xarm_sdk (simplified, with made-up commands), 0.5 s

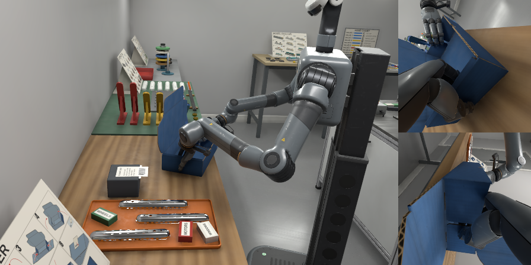R 543 -131 41, 81 26 -52, -19 96 20, 0, tips 17 41 122, 25 60 122, 6 56 125, -14 59 121. L 533 146 30, 36 5 -93, -1 100 5, 15, tips 17 -30 123, 25 -62 123, 6 -61 122, -14 -57 118. Base. Camera 173 1364 693, 22 -90 -37, -97 -26 5
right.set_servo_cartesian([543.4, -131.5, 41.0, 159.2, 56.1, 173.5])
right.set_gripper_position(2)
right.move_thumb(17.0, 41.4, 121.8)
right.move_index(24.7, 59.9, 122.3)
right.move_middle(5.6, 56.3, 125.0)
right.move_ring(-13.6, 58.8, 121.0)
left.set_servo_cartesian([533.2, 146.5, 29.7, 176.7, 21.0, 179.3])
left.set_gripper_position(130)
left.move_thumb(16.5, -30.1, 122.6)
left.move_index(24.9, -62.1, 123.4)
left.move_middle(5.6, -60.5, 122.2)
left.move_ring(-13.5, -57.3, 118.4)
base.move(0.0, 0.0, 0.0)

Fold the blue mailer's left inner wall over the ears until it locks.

right.set_servo_cartesian([542.1, -131.6, 32.8, 159.2, 57.4, 173.5])
right.set_gripper_position(0)
right.move_thumb(18.7, 51.4, 118.1)
right.move_index(24.9, 59.7, 122.2)
right.move_middle(5.6, 48.8, 121.7)
right.move_ring(-13.6, 55.9, 119.9)
left.set_servo_cartesian([535.5, 148.0, 26.7, 176.6, 20.9, 179.4])
left.set_gripper_position(0)
left.move_thumb(18.6, -44.9, 117.8)
left.move_index(24.1, -50.8, 119.2)
left.move_middle(5.6, -53.2, 118.5)
left.move_ring(-12.4, -42.4, 110.6)
